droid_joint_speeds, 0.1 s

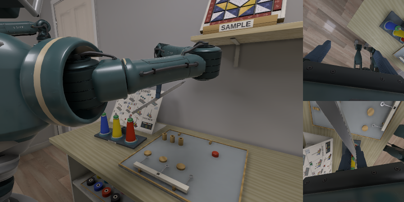R joints 105 60 -91 93 -76 98 122, 473 -320 1087, 0 12 -99, -100 -3 -1, 14. L joints 136 41 -118 72 -60 104 -154, 494 308 1231, 0 0 -100, 0 -100 0, 110. Torso joints 412. Base. Camera -224 -430 1217, 96 20 -22, 20 -98 -1

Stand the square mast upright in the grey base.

[0.22, -0.47, 0.03, -0.08, -0.19, 0.32, -0.22, 1.00, 0.00, 0.00, 0.00, 0.00, 0.00, 0.00, 0.00, 0.00, 0.000, 0.000, 0.000, 0.00]
